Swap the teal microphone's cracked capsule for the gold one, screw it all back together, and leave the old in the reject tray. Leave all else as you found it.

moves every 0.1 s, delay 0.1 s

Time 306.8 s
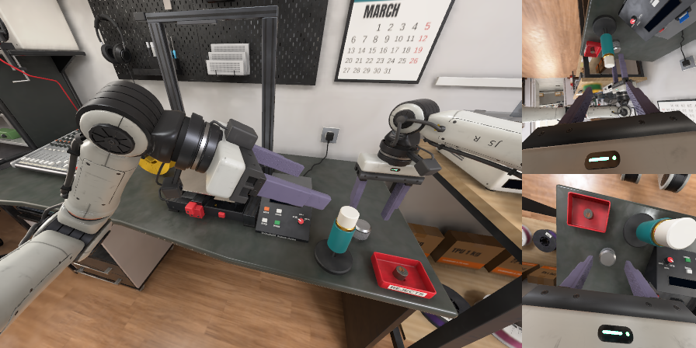C533 R575595336500600500402500518076e606529268 L522547310585548520477500597080e413569304

R502517501
R500507500500500500500
hold
hold
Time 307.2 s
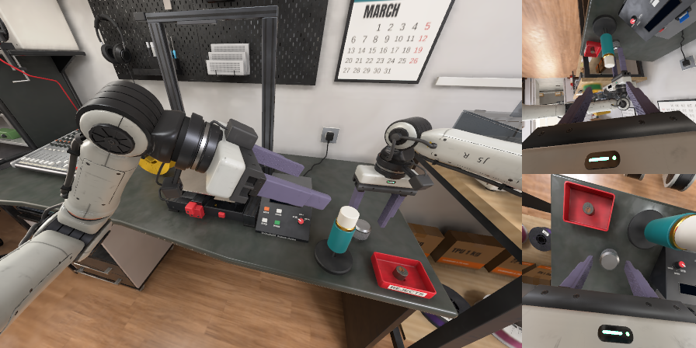C533 R575601337499600500402499517076e606534268 L522547310585548520477500597080e413569304

hold
R499513501500500500492
R499526502500500500488
R499527502
R500520501
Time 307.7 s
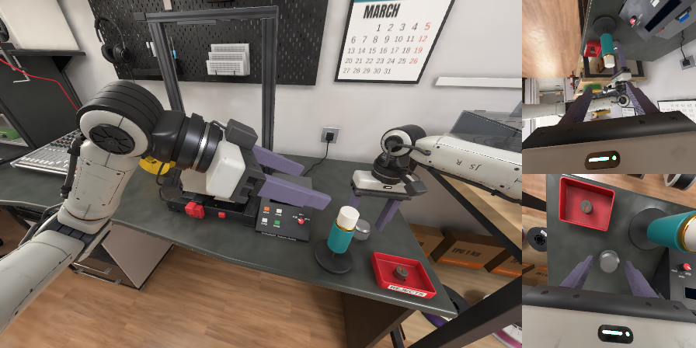C533 R575607337499600500402499517075e606536269 L522547310585548520477500597080e413569304

R500511500
R500504500
hold
R500500500500500500473
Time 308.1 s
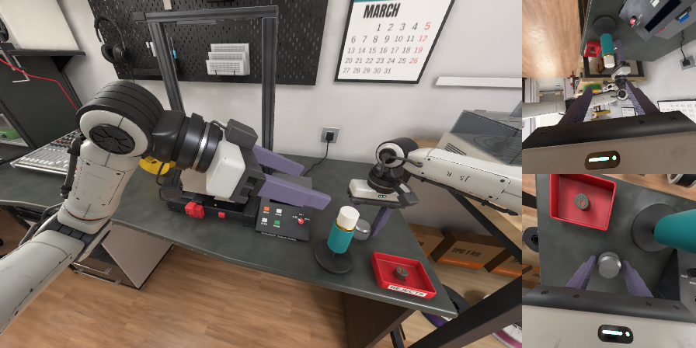C533 R575612337499600500402499517064e606539269 L522547310585548520477500597080e413569304

hold
hold
hold
hold
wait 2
